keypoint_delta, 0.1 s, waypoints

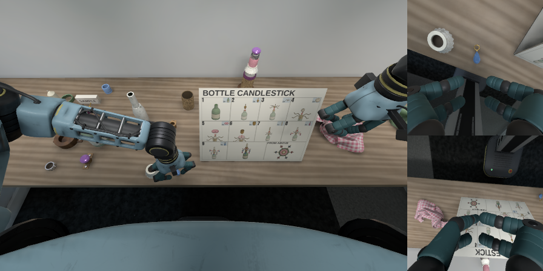R 317 350 216, 0 100 1, -100 0 -9, 0, tips 1 1 132, 19 13 106, -19 13 106, -19 -13 105. L -101 589 195, 1 100 -3, 92 0 38, 30, tips 18 23 109, 19 -23 109, -19 -23 109, -19 23 109. Base. Head 0 60. Camera 681, 0 87 50, 100 0 0

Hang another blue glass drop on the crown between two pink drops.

R498502507500500498500500498t500500501i500500500m500500501r500500500 L497502507498500496506500500t500500500i500500500m500500500r500499500 B501500500 E500500
